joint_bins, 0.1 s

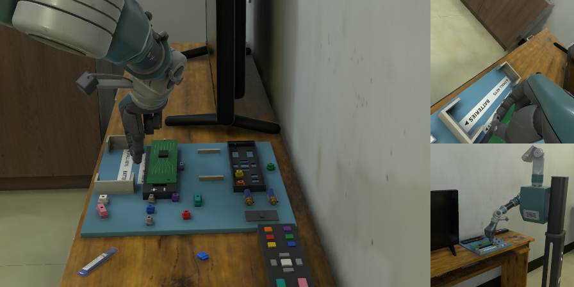R joints 81 46 -113 107 106 -31 -49, 419 -34 66, -1 5 -100, -4 100 5, 1, tips 15 34 124, 16 58 125, 7 44 68, -10 41 61, -22 40 55. Torso joints 626. Base. Camera 253 -1047 516, 27 88 -39, 95 -30 -1

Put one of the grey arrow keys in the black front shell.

127 124 131 116 134 126 125 2 128 128 128 128 128 128 128 128 128 128 128 128 128 128 128 128 128 128 128
